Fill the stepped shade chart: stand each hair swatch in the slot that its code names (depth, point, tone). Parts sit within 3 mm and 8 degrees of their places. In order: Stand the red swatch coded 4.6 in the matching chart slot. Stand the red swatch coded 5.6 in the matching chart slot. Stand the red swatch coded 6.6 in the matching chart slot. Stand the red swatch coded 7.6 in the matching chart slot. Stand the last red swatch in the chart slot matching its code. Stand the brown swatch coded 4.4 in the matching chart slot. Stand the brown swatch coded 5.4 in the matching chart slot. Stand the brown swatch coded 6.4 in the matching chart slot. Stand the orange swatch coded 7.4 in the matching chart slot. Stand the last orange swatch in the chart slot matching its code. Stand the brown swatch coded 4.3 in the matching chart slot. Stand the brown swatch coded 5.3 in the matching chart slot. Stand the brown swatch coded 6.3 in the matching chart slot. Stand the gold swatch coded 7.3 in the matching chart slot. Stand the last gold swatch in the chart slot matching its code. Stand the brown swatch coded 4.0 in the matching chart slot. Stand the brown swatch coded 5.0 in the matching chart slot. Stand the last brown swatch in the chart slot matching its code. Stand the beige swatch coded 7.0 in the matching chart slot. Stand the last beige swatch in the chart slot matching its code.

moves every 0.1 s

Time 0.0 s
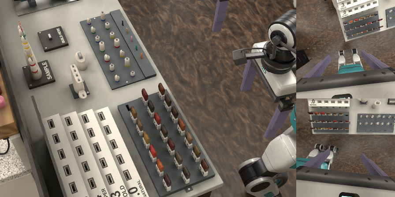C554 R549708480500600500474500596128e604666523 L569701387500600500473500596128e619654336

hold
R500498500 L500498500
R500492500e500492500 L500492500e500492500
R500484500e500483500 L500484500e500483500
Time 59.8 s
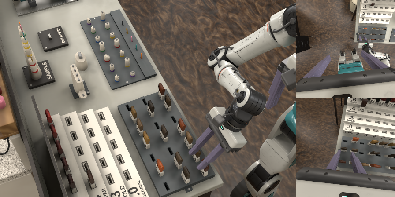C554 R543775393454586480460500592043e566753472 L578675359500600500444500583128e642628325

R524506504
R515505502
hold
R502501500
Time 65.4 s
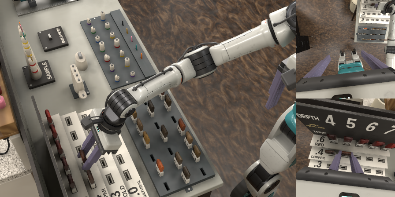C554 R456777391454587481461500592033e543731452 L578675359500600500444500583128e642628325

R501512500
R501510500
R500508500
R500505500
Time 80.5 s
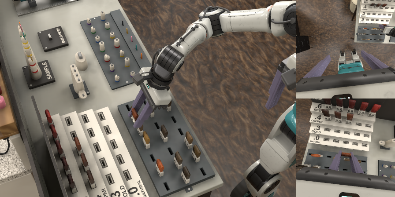C554 R491771424462591484460500592033e556731495 L578675359500600500444500583128e642627325

R449503494
R448503494
R448503494
R448504494
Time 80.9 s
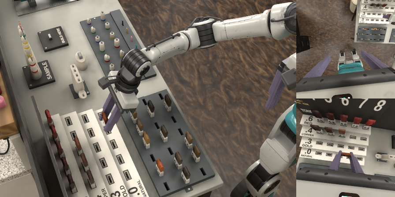C554 R468772421462591483460500592033e548730481 L578675359500600500444500583128e642627325

R450505494
R456507495
R463508496
R474507498
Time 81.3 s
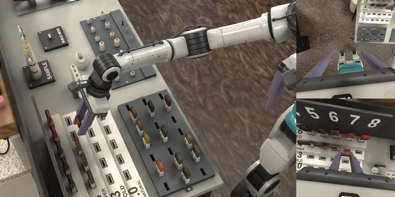C554 R448774419462591483460500592033e540723465 L578675359500600500444500583128e642627325

R484506499500500501500
R492504500
hold
hold
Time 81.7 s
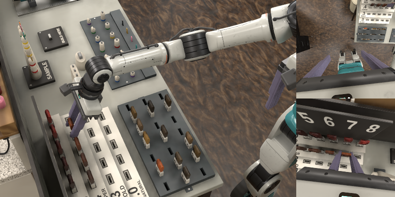C554 R444775418462591483460500592033e539721460 L578675359500600500444500583128e642627325

hold
hold
hold
R500505500
R500510500
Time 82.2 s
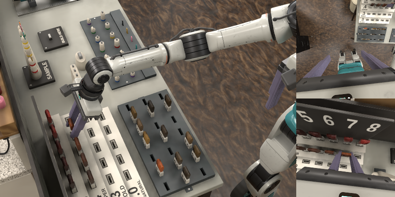C554 R444777419462591483460500592033e539721460 L578675359500600500444500583128e642627325

R500512500
R500510500
R500508500
R500505500
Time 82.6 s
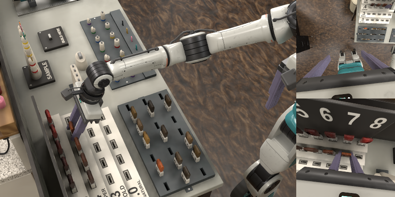C554 R444781419461591483460500592033e539723460 L578675359500600500444500583128e642627325

hold
hold
hold
R500501500500500500510
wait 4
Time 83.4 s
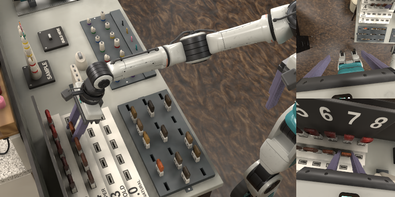C554 R444781419461591483460500592043e539723459 L578675359500600500444500583128e642627325

hold
R501498500
R507493503
R515487506500500501500
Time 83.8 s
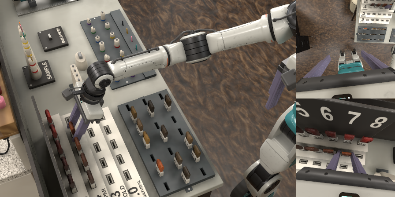C554 R445780419461591483460500592043e540724461 L578675359500600500444500583128e642627325

R524481508
R531478508499500501500
R539478504499500501500
R545481497499500501500
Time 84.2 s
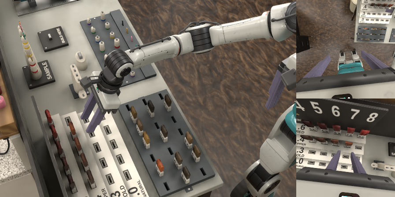C554 R459771422459589483460500592043e545729477 L578675359500600500444500583128e642628325

R547488489
R547495483499500500500
R545502477e509509508
R543507473500500501500
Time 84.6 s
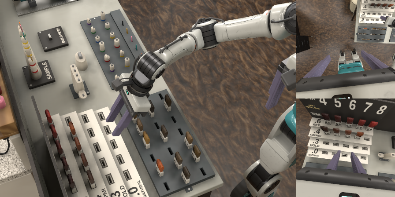C554 R479768415457589482461500592043e551733484 L578675359500600500444500583128e642628325

R542509471500500501500
R542509470499500501500
R542510471
R540511473499499501500
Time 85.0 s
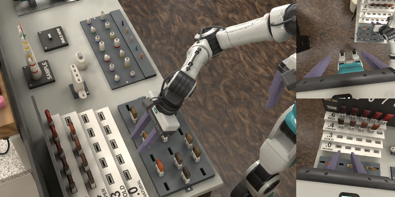C554 R498772402455587481461499592043e555740480 L578675359500600500444500583128e642628325

R536511477
R530510482
R521508488499500500500
R513506493
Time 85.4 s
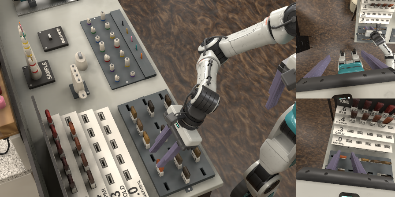C554 R512776394454587480460500592043e558745476 L578675359500600500444500583128e642628326

R507503497500500500500
hold
hold
hold
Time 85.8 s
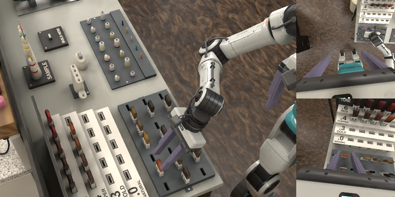C554 R513777393454587480460500592043e559746475 L578675359500600500444500583128e642628325

R499512500
R499525500
R500531500
R500529500
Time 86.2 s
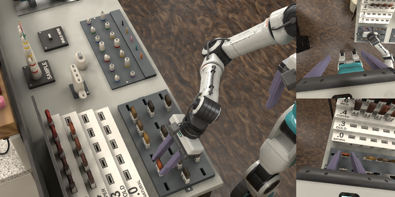C554 R513788393454587480460500592043e562748477 L578675359500600500444500583128e642628325

R501523500
R501515500500500500460
R500507500500500500460
R500503500500500500460
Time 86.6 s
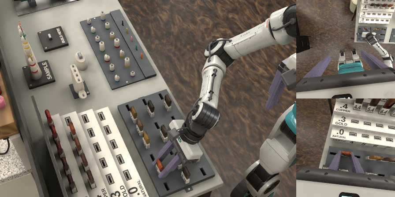C554 R513793393454587480460500592033e564749477 L578675359500600500444500583128e642628325

R500502500500500500465
hold
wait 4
R500493500
R498484500
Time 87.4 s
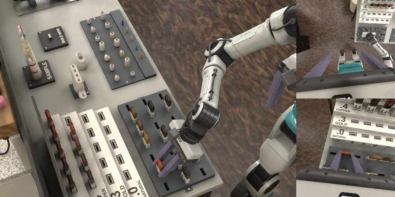C554 R513792393454587480460500592033e564749477 L578675359500600500444500583128e642628325

R488479500
R478480503
R470483513
R464486524e489482517
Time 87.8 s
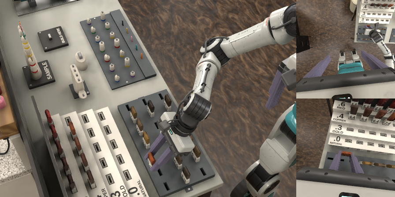C554 R505784396454587481461500592033e559745477 L578675359500600500444500583128e642628325

R463487529
R464488530
R465489530
R465488531
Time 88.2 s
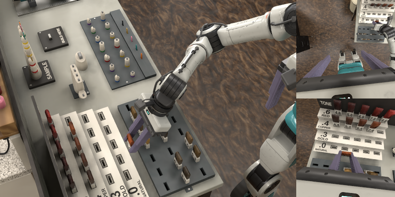C554 R488779409454587480460500592033e556738485 L578675359500600500444500583128e642628325

R464488531
R464489531
R465489531
R464489530
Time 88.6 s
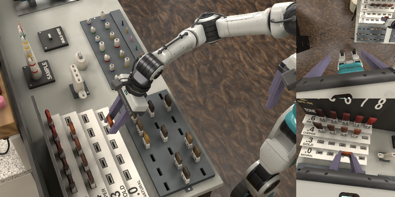C554 R472773423454587480460500592033e553731490 L578675359500600500444500583128e642628325

R462491528
R459494524
R457499517
R456504510
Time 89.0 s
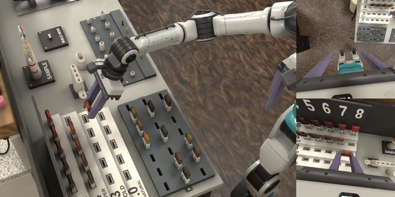C554 R454771433455587480460501592033e548727485 L578675359500600500444500583128e642628325

R460508502
R467510496
R478509494
R487506495
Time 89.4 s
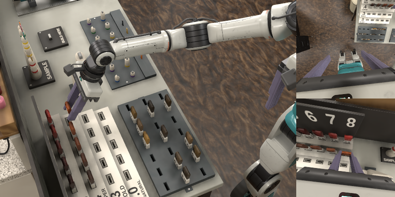C554 R440775433455587480460500592033e541723472 L578675359500600500444500583128e642627325

R494503497
hold
hold
hold
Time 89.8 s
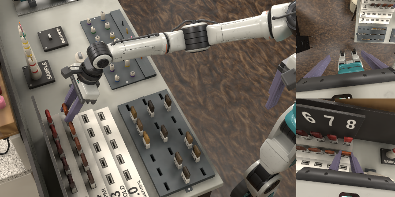C554 R438775432454587480460500592033e540722470 L578675359500600500444500583128e642628325

R500500500
R500503500
R500507500
R500510500
R500511500
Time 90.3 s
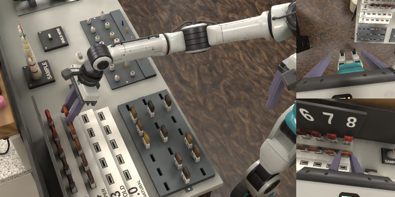C554 R438778432454587480460500592033e540723469 L578675359500600500444500583128e642628325

R500509500
R500506500
R500503500
hold
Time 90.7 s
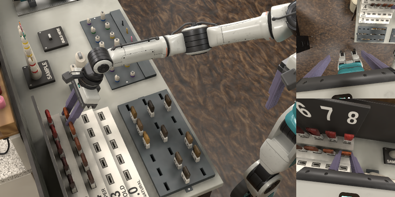C554 R438781432454587480461500592033e541724469 L578675359500600500444500583128e642628325

hold
R500501500500500500510
hold
hold
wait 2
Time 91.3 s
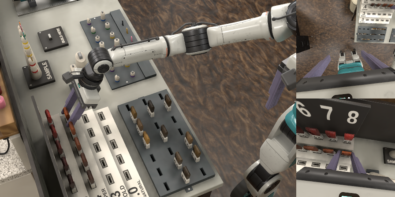C554 R438781432454587480461500592043e541724469 L578675359500600500444500583128e642628325

hold
R504496501
R510490504
R518484508
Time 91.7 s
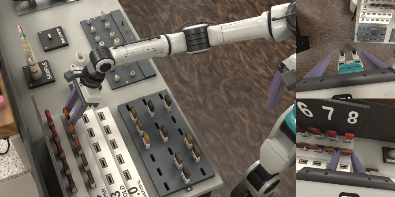C554 R440779433454587481461500592043e542725472 L578675359500600500444500583128e642628325

R527479508
R535477506
R542478501
R545483493e515498532
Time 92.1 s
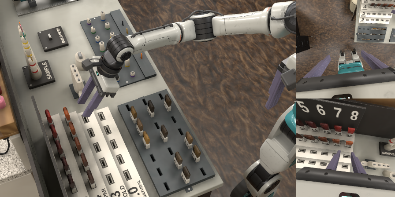C554 R455769435453586481461499592043e549727488 L578675359500600500444500583128e642628325

R546489486
R546496480
R544501475
R542504472
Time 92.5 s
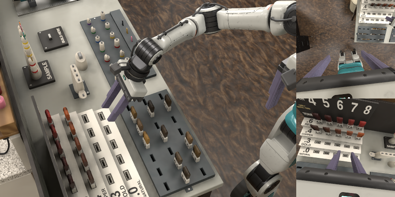C554 R475767427453586481461499592043e554727496 L578675359500600500444500583128e642628325

R541506471
R541506471
R541506471
R541506470
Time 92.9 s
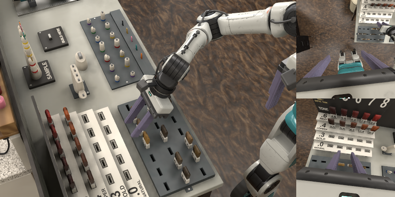C554 R494769414454586481461500592043e556733492 L578675359500600500444500583128e642628325

R540506470
R540506471
R541506471
R541507471
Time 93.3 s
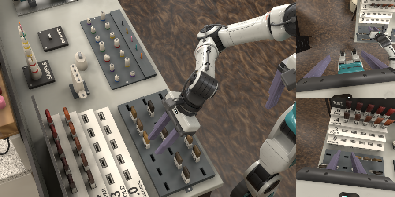C554 R512772401454586480461500592043e557741483 L578675359500600500444500583128e642628325

R540508471
R538508474
R533508479
R525508485
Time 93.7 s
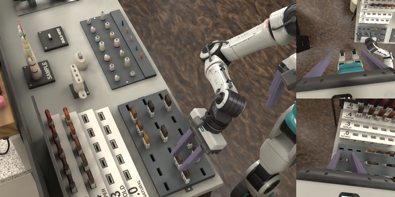C554 R528775390454586480461500592043e560748472 L578675359500600500444500583128e642628325

R517507490
R509505494
R503502498
hold
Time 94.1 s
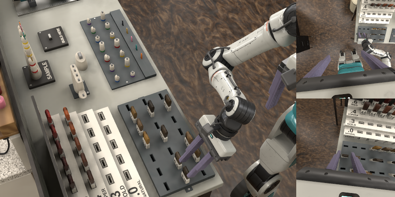C554 R533777387454587480461500592043e562750469 L578675359500600500444500583128e642628325

hold
R500512500
R500525500
R500531500e507503511
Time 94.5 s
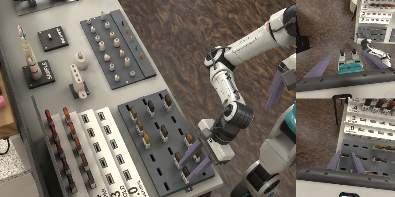C554 R533784387454587480461500592043e564751470 L578675359500600500444500583128e642628325

R500530501
R500522501
R500514500500500500460
R500508499500500500460
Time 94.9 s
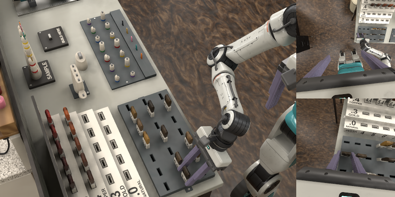C554 R533793387454587481461500592043e566752473 L578675359500600500444500583128e642628325

R501504499500500500460
R500501500500500500463
hold
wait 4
R500492500
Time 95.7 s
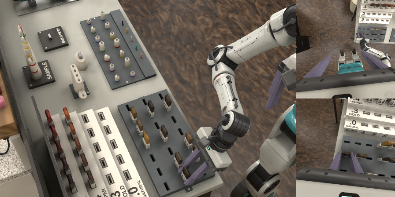C554 R533793387454587481461499592033e566752473 L578675359500600500444500583128e642628325

R498483499
R489478495
R478478491
R466482492
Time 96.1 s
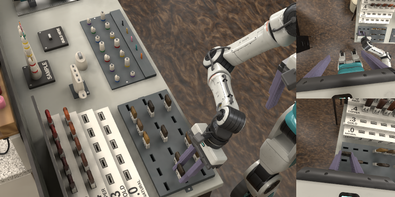C554 R526784385454587481461500592033e562750469 L578675359500600500444500583128e642628325

R457486494
R453490496
R452492498e483485497
R452493499
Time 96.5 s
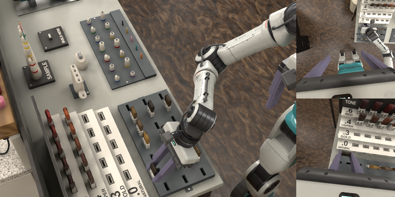C554 R505780383454587481461499592033e555745466 L578675359500600500444500583128e642628325

R452494500
R452496500
R453498500
R459500499
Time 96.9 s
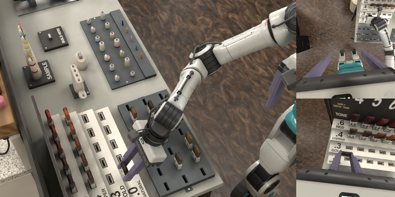C554 R484779383455587481461500592033e549739462 L578675359500600500444500583128e642628325

R466502499
R476503500
R486504500
R494503499
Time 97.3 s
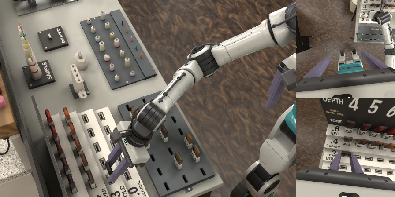C554 R475780383454587481461500592033e547736458 L578675359500600500444500583128e642628325

hold
hold
hold
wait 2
R500505500
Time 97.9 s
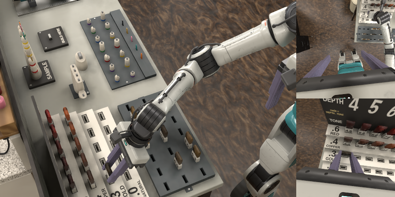C554 R475780383454587481461500592033e547736457 L578675359500600500444500583128e642628325

R500509500
R500511500
R500510500
R500508500
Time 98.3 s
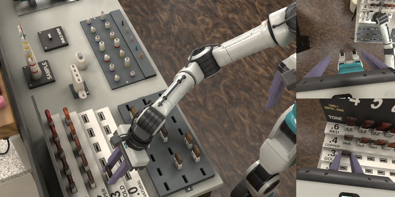C554 R475785383454587481461500592033e548737457 L578675359500600500444500583128e642628325

R500504500
R500502500
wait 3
R500501500500500500510
hold
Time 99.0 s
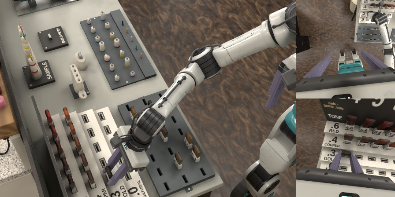C554 R475786383454586481461500592033e548738457 L578675359500600500444500583128e642628325

hold
hold
R501498500
R507493503
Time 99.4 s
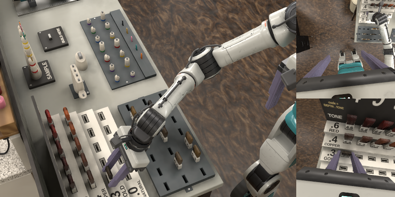C554 R475786383454587481461500592043e548738457 L578675359500600500444500583128e642628325

R514487507
R521481512
R527478517
R531478524
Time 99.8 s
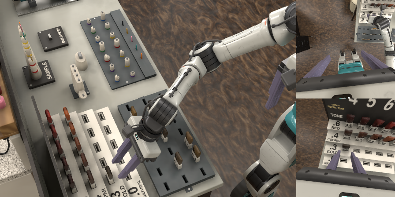C554 R484778388453586480461500592043e549739465 L578675359500600500444500583128e642628325

R533480530500500499500e505496537
R531485536
R528491540
R525496544
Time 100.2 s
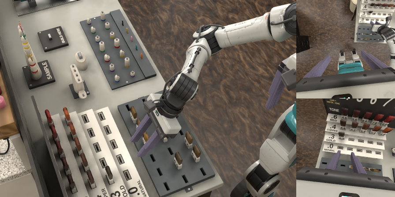C554 R498771403454586480461500592043e553737484 L578675359500600500444500583128e642628325

R522501546
R520504547
R518504546
R514503535
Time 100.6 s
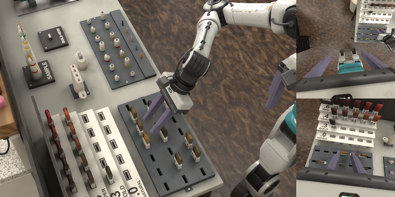C554 R507772424454586480461500592043e563726507 L578675359500600500444500583128e642628325

R510502523e509467527
R507502518e504463521
R507502518e505463519
R508501518e508471515
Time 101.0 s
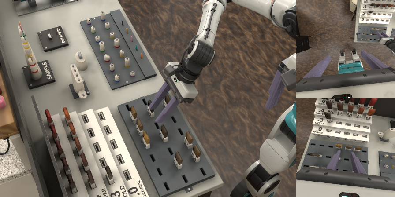C554 R511773433454586480461500592043e566710517 L578675359500600500444500583128e642628325

R509502517e516491514
R509503518500499500500e528514513
R508504522e536525512
R509504523
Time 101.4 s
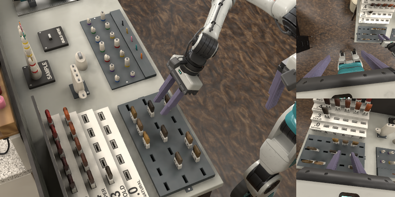C554 R515774441454586479460501591043e578713523 L578675359500600500444500583128e642628325

R510504524
R512506527
R512507526
R509507520
